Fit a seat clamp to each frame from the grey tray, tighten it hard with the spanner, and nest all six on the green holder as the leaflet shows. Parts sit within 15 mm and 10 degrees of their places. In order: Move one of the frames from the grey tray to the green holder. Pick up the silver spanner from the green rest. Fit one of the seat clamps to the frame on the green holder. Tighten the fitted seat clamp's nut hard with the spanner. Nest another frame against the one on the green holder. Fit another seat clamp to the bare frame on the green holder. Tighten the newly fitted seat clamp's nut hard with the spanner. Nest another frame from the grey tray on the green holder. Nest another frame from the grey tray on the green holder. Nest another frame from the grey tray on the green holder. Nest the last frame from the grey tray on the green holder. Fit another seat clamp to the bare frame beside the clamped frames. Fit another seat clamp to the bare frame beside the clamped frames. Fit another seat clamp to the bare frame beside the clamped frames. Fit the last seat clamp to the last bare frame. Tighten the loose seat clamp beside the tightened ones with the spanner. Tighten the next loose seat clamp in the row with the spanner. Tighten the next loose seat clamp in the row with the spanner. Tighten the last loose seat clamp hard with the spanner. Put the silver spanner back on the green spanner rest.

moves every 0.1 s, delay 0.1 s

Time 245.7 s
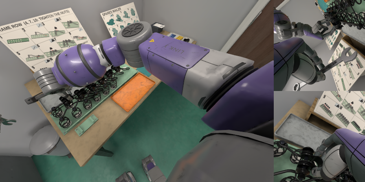C555 R410611317497600498436500577021t515528624i524566626m505562624r490544556e499542316 L371583279450500587413500450007t514463625i522441626m504440626r490459566e404567160 E470555

R500512500
R500508500
R500504500
hold
hold
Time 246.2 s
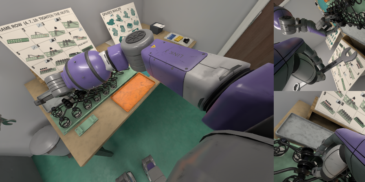C555 R410617317492600495437499578021t515528624i524565626m505562624r490544556e501546316 L371583279450500587413500450007t514463625i522441626m504440626r490459566e404567160 E470555

Rt502518494i498488496m500493497
Rt500506498i499496499m500498499
Rt500499500i500501500m500501500
Rt500499500i500501500
Rt500499500i500502500m500502500
Rt500498500i500502500m500502500
Rt500495500i500506500m500506500r500499502
R500500500i500504499m500506500r500499505
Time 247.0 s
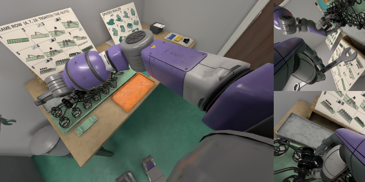C555 R410617317492600495437499578025t514526624i524568626m505564624r490544556e501546316 L371583279450500587413500450007t514463625i522441626m504440626r490459566e404567160 E470555

Rt501498500r500499505
Ri500499500m501502501r500499505
R500499500r500499505
R500495500r500499504
R500490500r500499503
